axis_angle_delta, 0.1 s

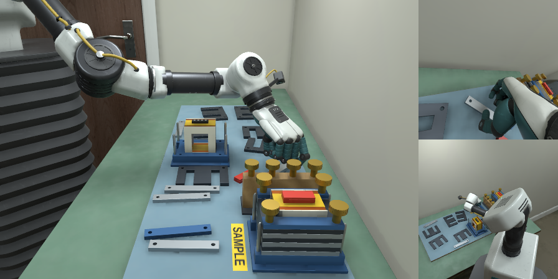R 391 -676 32, 0 0 -100, 10 -100 0, 16, tips 18 25 106, 17 68 107, 7 43 74, -10 40 66, -21 39 60. Base. Camera -147 -1099 398, 56 72 -41, 79 -62 -1

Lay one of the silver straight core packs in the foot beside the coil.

position: 2.2 0.8 -0.2; gripper: 1.6; thumb: 0.0 0.0 0.0; index: 0.1 0.1 0.0; middle: 0.0 0.0 -0.1; ring: 0.0 0.0 0.0; little: 0.0 0.0 0.0
base: 0.0 0.0 0.0
